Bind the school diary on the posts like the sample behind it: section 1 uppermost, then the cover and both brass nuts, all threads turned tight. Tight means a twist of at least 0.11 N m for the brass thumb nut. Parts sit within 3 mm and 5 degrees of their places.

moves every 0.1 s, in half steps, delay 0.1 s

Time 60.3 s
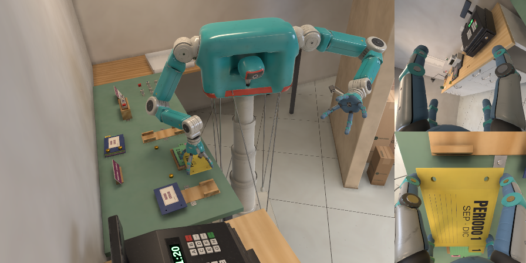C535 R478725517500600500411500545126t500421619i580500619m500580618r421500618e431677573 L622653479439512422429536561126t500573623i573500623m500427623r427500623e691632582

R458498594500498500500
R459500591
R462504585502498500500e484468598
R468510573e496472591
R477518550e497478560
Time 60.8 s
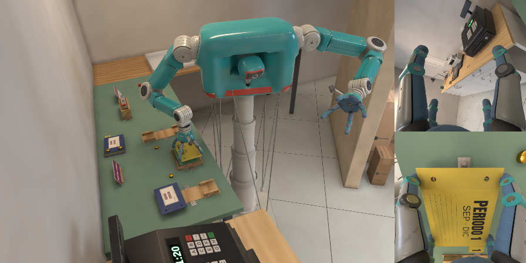C535 R467726540501600500410501544126t500421619i580500619m500580618r421500618e424668598 L622653480439512422429536561126t500573623i573500623m500427623r427500623e691632582

R486522528
R494514512
hold
hold
hold
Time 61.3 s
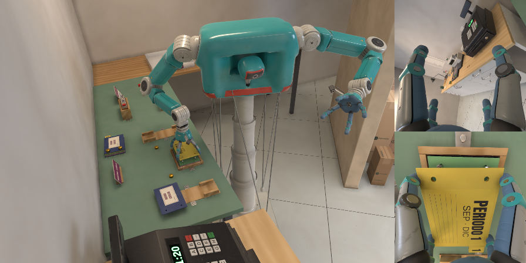C535 R465730544500600500410500544126t500421619i580500619m500580618r421500618e423666602 L622653479439512422429536561126t500573623i573500623m500427623r427500623e691632582

hold
hold
R502498498m501474508r525500508
hold
hold
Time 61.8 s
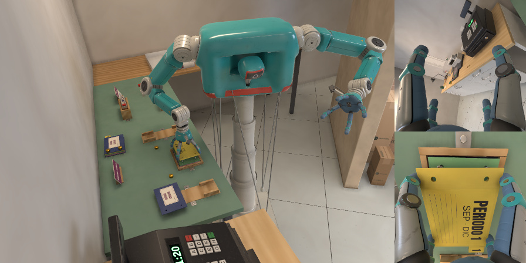C535 R466730543500600500410500544126t500421619i580500619m500580618r420500618e424666602 L622653480439512422429536561126t500573623i573500623m500427623r427500623e691632582

Rm501474508
Rm501474508
R498498500m501474508
R495496503498502500500m501474508
R493492506500504502500m501474508e507500515
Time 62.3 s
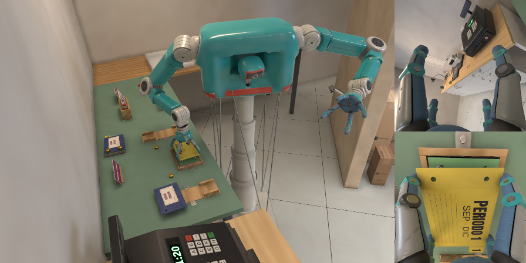C535 R465730544500600500411500545126t500421619i580500619m500580618r420500618e423666602 L622653479439512422429536561126t500573623i573500623m500427623r427500623e691632582

Rm501474508e511504512
R498496502m501474508
Rm502474508
Rm502474508
R500498498m502474508
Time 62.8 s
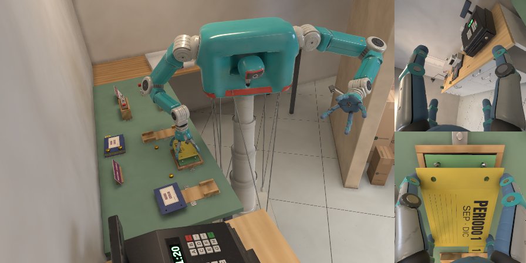C535 R464729544499600501411499546126t500421619i580500619m500580618r420500618e425666604 L622653479439512422429536561126t500573623i573500623m500427623r427500623e691632582

R503500493m502474508r525499508
R505500487m502474508r525499508
R504502483m502474508r525499508
R504502483498502500500m502474508r525499508
R502502491i475499508m502474508r525499508
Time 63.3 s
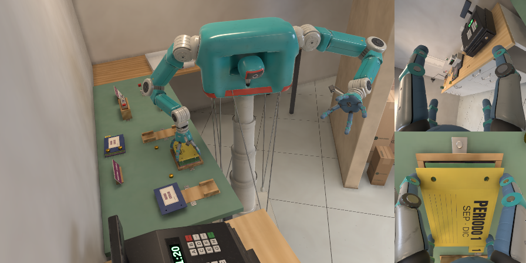C535 R465730541499600500411499547126t500421619i580500619m500580618r420500618e426669601 L622653479439512422429536561126t500573623i573500623m500427623r427500623e691632582

R500502498500500500500i475499508m502474508r525499508
R500504500i475499508m502474508r525499508
R500504500i475499508m502474508r525499508
R500506500i475499508m502474508r525499508
R500508500i475499508m502473508r525499508
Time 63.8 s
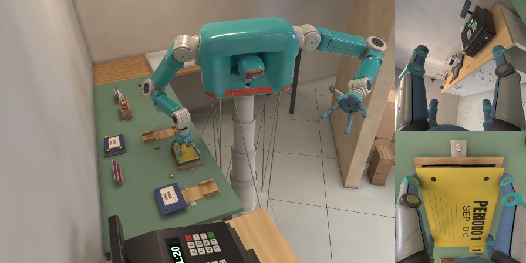C535 R465732540500600500411499546126t500420619i580500619m500580618r420500618e427669601 L622653479439512422429536561126t500573623i573500623m500427623r427500623e691632582

R500508500t501515506i475499508m502474508r525499508
R500508500t501515506i475499508m502474508r525499508
Rt501515506i476499508m502474508r525499508
Rt501515506i476499508m502474508r524499508
Rt501516506i476499508m502474508r524499508
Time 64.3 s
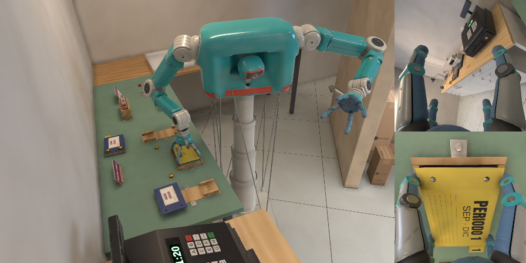C535 R465733540500600499411500546126t500420619i580500619m500580618r420500618e427669601 L622653480439512422429536561126t500573623i573500623m500427623r427500623e691632582

Rt501516506i475499508m502474508r524499508
Rt501516506i476499508m502474508r525499508
R500498502t501516506i476499508m502474508r525499508
R498494502t501516506i476499508m502474508r525499508
R498492502t501515506i476499508m502474508r524499508
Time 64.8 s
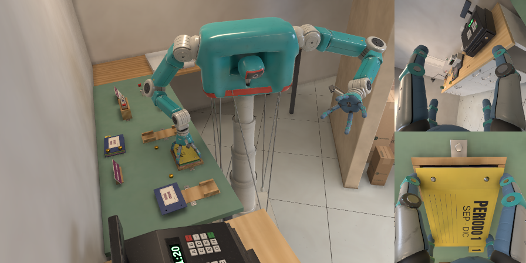C535 R465733540500600500411500546126t500420619i580500619m500580618r420500619e427669601 L622653479439512422429536561126t500573623i573500623m500427623r427500623e691632582

Rt501515505i476499507m502473508r524499507
Rt501515505i476499507m502473508r524499507
R500500500t501515505i476499507m502474508r524499508
R500504500t501515506i476499508m502473508r524499508
R500506500t501515506i476499508m502473508r524499508
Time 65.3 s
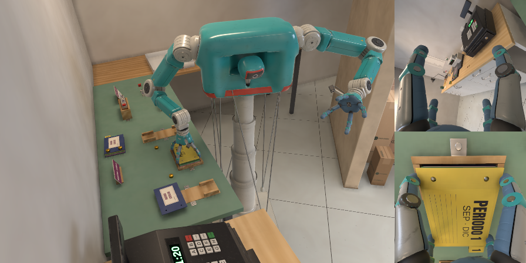C535 R465733540500600500411500546126t500420619i579500619m500580618r420500618e427669601 L622653479439512422429536561126t500573623i573500623m500427623r427500623e691632582

Rt501515506i476499508m502474508r525499508
Rt501516506i476499508m502474508r525499508
Rt501516506i476499508m502474508r524499508
Rt501516506i476499508m502474508r524499508
Rt501516506i476498508m502474508r524498508
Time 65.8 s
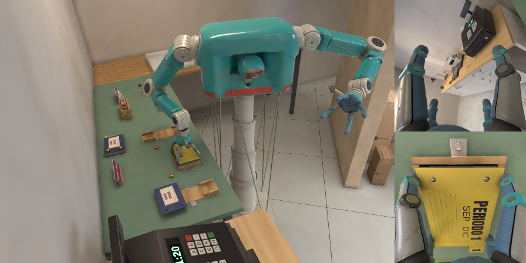C535 R465733540500600499411500546126t500420619i580500619m500580618r420500618e427669601 L622653480439512422429536561126t500573623i573500623m500427623r427500623e691632582

R500498500t501516506i476498508m502474508r524498508
R500494500t501516506i476498508m502474508r524498508
R500492500t501516506i476498508m503474508r524498508
Rt501515506i476498508m503474508r524498508
Rt501515506i476498508m503474508r524498508
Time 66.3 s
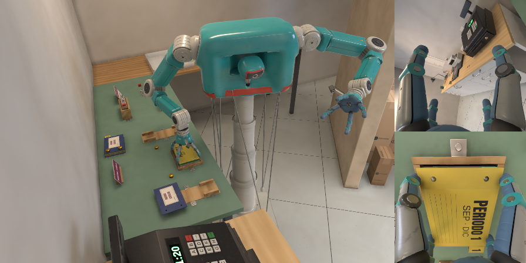C535 R465732540500600500411500547126t500420619i579500619m500580618r420500619e427669601 L622653479439512422429536561126t500573623i573500623m500427623r427500623e691632582

R500500500t501515505i476498507m503474508r524498507
R500504500t501516505i476498507m503474508r524498507
R500506500t501515505i476498507m503474508r524498508
Rt501515506i476498508m503473508r524498508
Rt501515506i476498508m503473508r524498508
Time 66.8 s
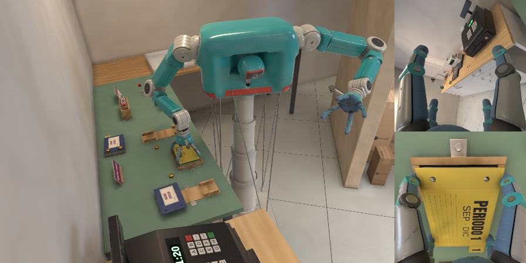C535 R465733540500600500411500547126t500420618i580500618m500580618r420500618e427669601 L622653480439512422429536561126t500573623i573500623m500427623r427500623e691632582

Rt501516506i476498508m503474508r524498508
Rt501516506i476498508m503474508r524498508
Rt501516506i476498508m503474508r524498508
R500498502t501516506i476498508m503474508r524498508
R500494502t501516506i476498508m503474508r524498508
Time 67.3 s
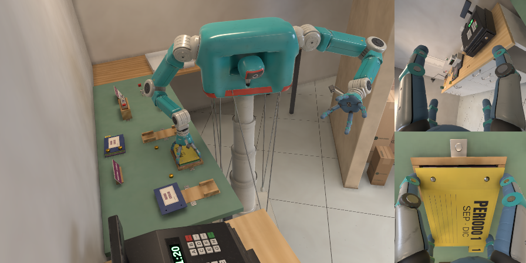C535 R465733540500600499411500547126t500420619i580500618m500580618r420500619e427669601 L622653480439512422429536561126t500573623i573500623m500427623r427500623e691632582

R500492502t501516506i476498508m503474508r524498508
R500492500t501515506i476498508m503473508r524498508
R498496500t501515506i476498508m503473508r524498508
R498500500t501515505i476498507m503473508r524498507
R500504502t501515505i476498507m503474508r524498507
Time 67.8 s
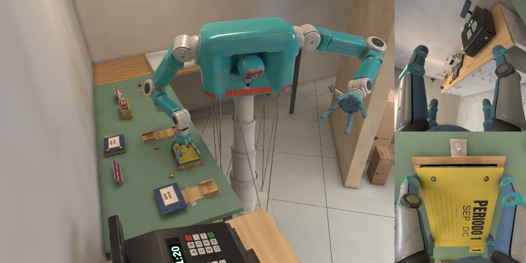C535 R465733540500600500411500547126t500420619i579500619m500580618r420500619e427669601 L622653479439512422429536561126t500573623i573500623m500427623r427500623e691632582

R500506500t501516505i476498507m503474508r524498507
Rt501515506i476498508m503473508r524498508
R500500500t501515506i476498508m503473508r524498508
Rt501515506i476498508m503473508r524498508
Rt501516506i476498508m503474508r524498508
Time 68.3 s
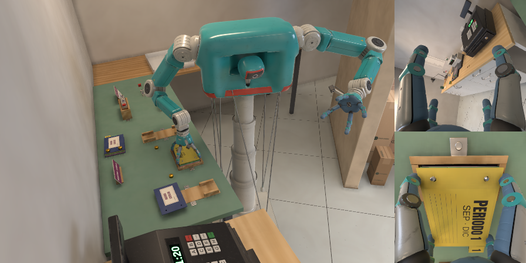C535 R465734540500600500411499547126t500420619i579500619m500580618r420500618e428670601 L622653479439512422429536561126t500573623i573500623m500427623r427500623e691632582

Rt501512504i482498506m502480507r518498506
Rt500504502i494499503m501494503r506499503
R500500500t500499500i501500500m500501500r499500500
R500502500t500498499i502500499m500502499r498500499e495498497
Rt500497498i503500498m500503498r497500498e495498497
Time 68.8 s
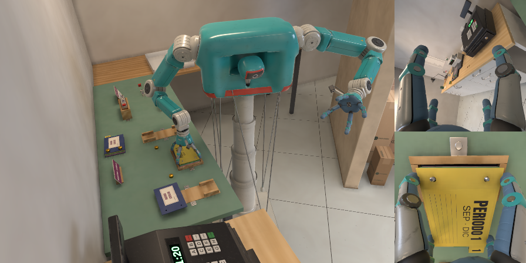C535 R465734540499600500412499547126t500418618i582500618m500582617r418500618e427670601 L622653479439512422429536561126t500573623i573500623m500427623r427500623e691632582

R500500500t500496497i503500497m500503497r496500497
R500500500t500487489i514500490m500514490r486500490
Rt500488490i512500492m500512493r488500493
R500494502t500492493m500509494r492500494
R500480502t500498498r498500498
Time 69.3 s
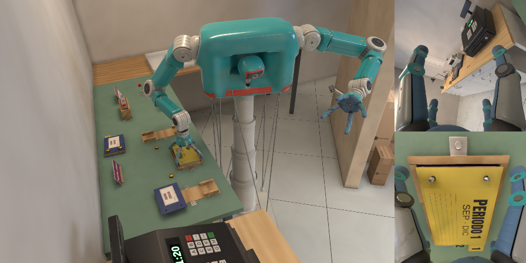C535 R465734540500600500411499547126t500405607i594500609m500595609r405500609e427669601 L622653479439512422429536561126t500573623i573500623m500427623r427500623e691632582

R500468498
R497458480
R493456459
R486470431
R481486408e493516417
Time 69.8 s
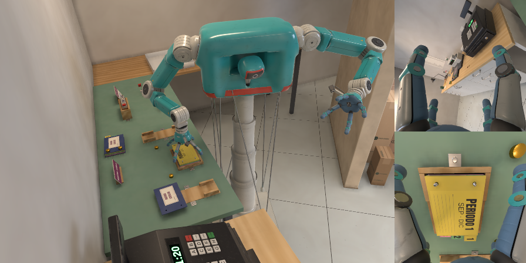C535 R464726532499600500411499546126t500406607i595500609m500595609r406500609e426671594 L622653480439512422429536561126t500573623i573500623m500427623r427500623e691632582

R481494398500498500500e496514409
R478496396e500510410
R479496398500498498500
R479496398498498498500
R479496398498496500500
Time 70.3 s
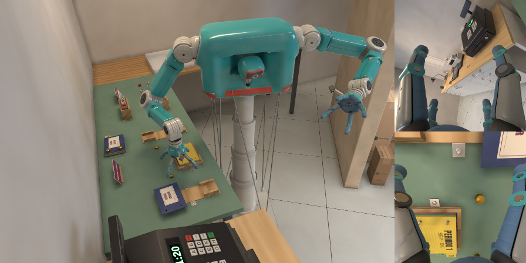C535 R458725505500600500410500544126t500406607i595500609m500595609r406500609e426673570 L622653479439512422429536561126t500573623i573500623m500427623r427500623e691632582

R480496396
R481496398
R479498398498498500500
R478502403e518478416
R480508412
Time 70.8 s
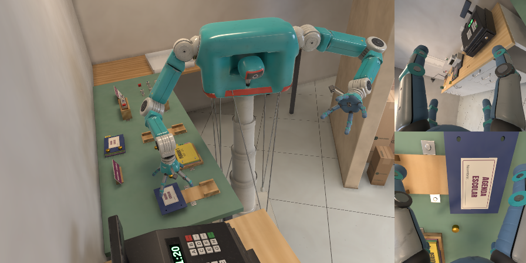C535 R453726477500600500409500542126t500406607i595500609m500595609r406500609e431670546 L622653479439512422429536561126t500573623i573500623m500427623r427500623e691632582

R485518436
R492528463
R495520487
R498506498
L500496502
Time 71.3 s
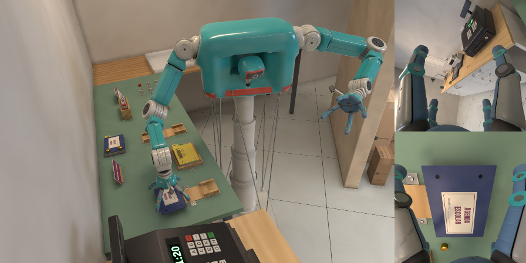C535 R451731467500600500409500542126t500406607i595500609m500595609r406500609e435668537 L622653479439512422429536561126t500573623i573500623m500427623r427500623e691632582

hold
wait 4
L500498502
hold
hold
R500508502
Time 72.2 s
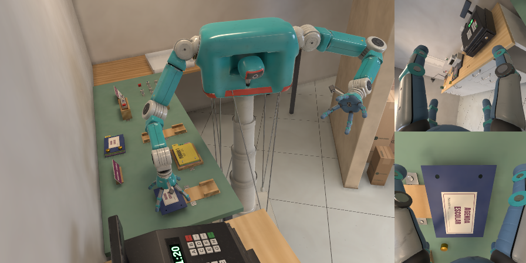C535 R451731467500600500409500542126t500406607i595500609m500595609r406500609e435668538 L622653479439512422429536561126t500573623i573500623m500427623r427500623e691631582

R500518502
R500522502
R500518502
R500516502
R500512502
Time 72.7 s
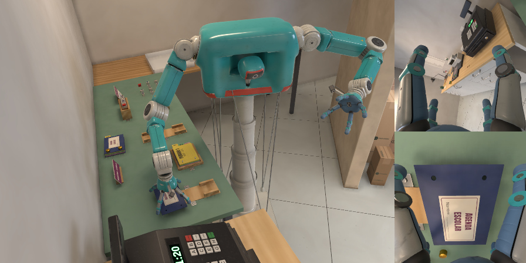C535 R451736468500600500409500542126t500406607i595500609m500595609r406500609e437669538 L622653479439512422429536561126t500573623i573500623m500427623r427500623e691631582

R500506500
R500500500
hold
hold
Rt500509508i491500506m500491506r509500506
Rt500513510i488500508m500488508r512500508
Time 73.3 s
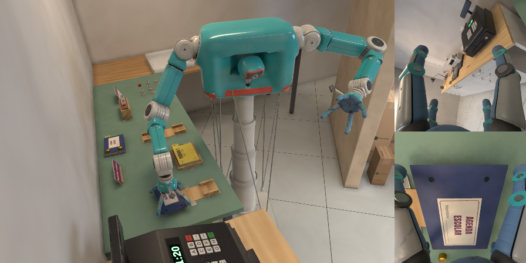C535 R452738468500600500409500541126t500407609i594500610m500593610r407500610e438669537 L622653479439512422429536561126t500573623i573500623m500427623r427500623e691631582

Ri488500508m500488508r512500508
Rt500501501i499500500m500499500r501500500
R500498502t500504502i493500504m500492504r508500504
Rt500511505i483500508m500482508r518500508
Rt500515507i477500510m500476510r524500510
Ri478500509
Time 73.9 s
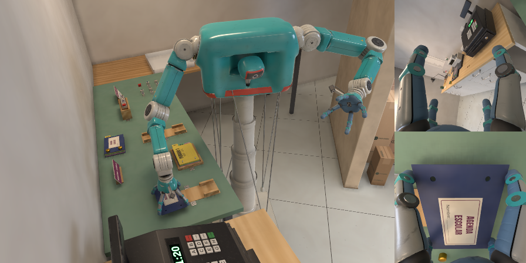C535 R452737468500600500409500542126t500416616i585500615m500585615r415500615e437669537 L622653479439512422429536561126t500573623i573500623m500427623r427500623e691631582

hold
hold
R500490500
R500476502
R502456508
R504444519
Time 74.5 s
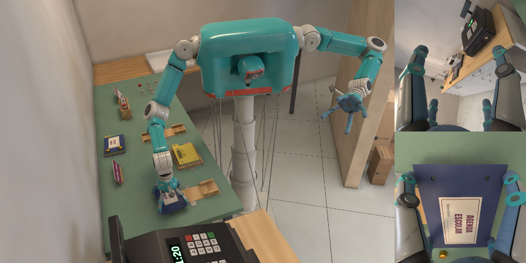C535 R452734468500600500409500542126t500417616i584500616m500584616r416500616e436669538 L622653479439512422429536561126t500573623i573500623m500427623r427500623e691631582

R510452551
R515472583e464512568
R518488598
R517496603502502500500
R517498603
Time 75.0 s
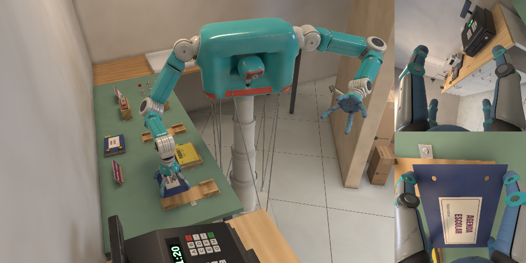C535 R455726486500600500409500542126t500417616i584500616m500584616r416500616e428672556 L622653479439512422429536561126t500573623i573500623m500427623r427500623e691632582

R517498601502502500500
R517500601
R519500602500502500500e487496587
R519500602500504500500e489490587
R517500603
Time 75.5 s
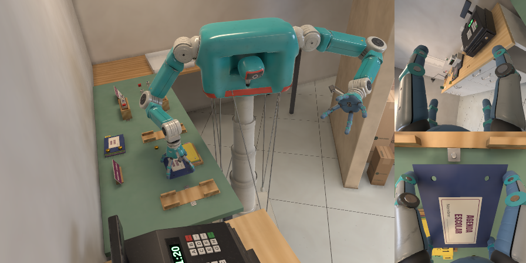C535 R459725513500600500411500545126t500417616i584500616m500584616r416500616e425672580 L622653479439512422429536561126t500573623i573500623m500427623r427500623e691631582

R515500601
R517500601502502500500
R517504593
R514510581e500476570
R509518555
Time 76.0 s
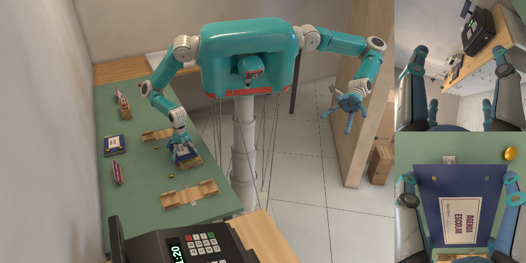C535 R463726539500600500412500547126t500417616i584500616m500584616r416500616e425667602 L622653480439512422429536561126t500573623i573500623m500427623r427500623e691631582

R503522530
R501516512
hold
hold
hold
